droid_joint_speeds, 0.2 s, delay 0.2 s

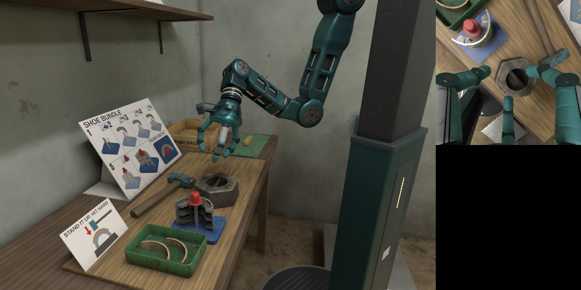R joints -62 7 120 40 -99 108, 197 378 195, 14 28 -95, 82 -57 -5, 63, tips 0 -40 152, 35 20 152, -35 20 152. Torso joints 781. Base. Camera -413 839 501, 74 -57 -35, -62 -79 -2

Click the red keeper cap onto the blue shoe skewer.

[0.01, -0.01, 0.02, 0.01, -0.01, 0.00, 0.57, 0.000, 0.000, 0.000, 0.000, 0.000, 0.000, 0.000, 0.000, 0.000, 0.000, 0.000, 0.000, 0.00]
